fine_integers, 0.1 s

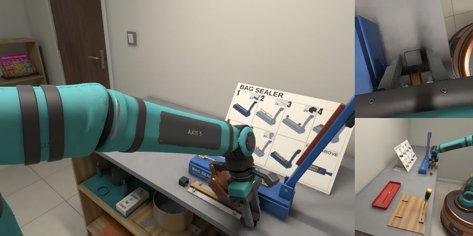R 445 -330 20, -11 -36 -93, -96 29 0, 44. Base. Camera -42 -281 518, 85 32 -42, 36 -93 2
44527,-33046,2034,16825,-22605,3245,4372,0,0,0

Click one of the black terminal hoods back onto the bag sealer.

44526,-33053,2014,16827,-22604,3246,372,-1,2,-1
